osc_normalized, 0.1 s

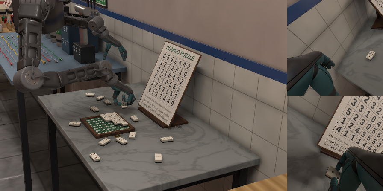R 403 -135 47, 0 -2 -100, 97 24 -1, 11, tips 17 28 107, 18 64 108, 6 44 65, -10 42 57. L 295 352 155, 0 0 -100, -100 0 0, 96, tips 15 12 123, 21 -106 124, 4 -106 125, -13 -107 122. Camera 586 -1941 755, -5 94 -34, 100 6 2

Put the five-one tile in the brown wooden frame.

[-0.066, -0.042, 0.000, -0.002, -0.007, 0.230, 0.99, 0.000, 0.000, 0.000, 0.000, 0.000, 0.000, 0.000, 0.000, 0.000, 0.000, 0.000, 0.000, 0.000, 0.000, 0.000, 0.000, 0.000, 0.000, -1.00, 0.000, 0.000, 0.000, 0.000, 0.000, 0.000, 0.000, 0.000, 0.000, 0.000, 0.000, 0.000]
